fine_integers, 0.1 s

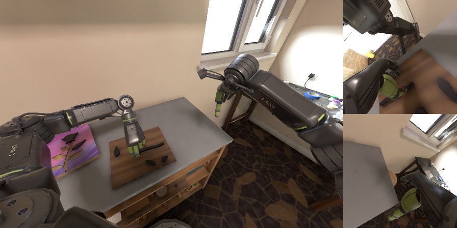R 568 -30 246, 0 0 -100, 100 0 0, 96, tips 15 -12 123, 21 106 124, 4 106 125, -13 107 122, -28 104 102. L 341 297 72, 0 0 -100, 75 67 0, 36, tips 14 -21 124, 24 -72 125, 6 -73 125, -10 -40 66, -21 -39 60. Base. Camera 104 30 549, 73 25 -64, 33 -94 0
56797,-3023,24562,-22207,-22206,61,9600,1494,-1203,12306,2112,10564,12424,394,10632,12533,-1255,10667,12163,-2815,10435,10223,34113,29715,7160,-12822,-28670,19,3627,1442,-2116,12390,2396,-7210,12532,642,-7274,12544,-998,-4039,6593,-2096,-3936,5950,0,0,0

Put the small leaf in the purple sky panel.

56793,-3020,24566,-22212,-22215,29,9600,1492,-1200,12307,2112,10562,12425,393,10631,12533,-1256,10666,12164,-2816,10434,10224,35118,23859,7019,-14486,-27842,29,3643,1454,-2103,12392,2394,-7217,12530,637,-7211,12541,-1000,-4038,6605,-2138,-3936,5885,-21,-10,-1
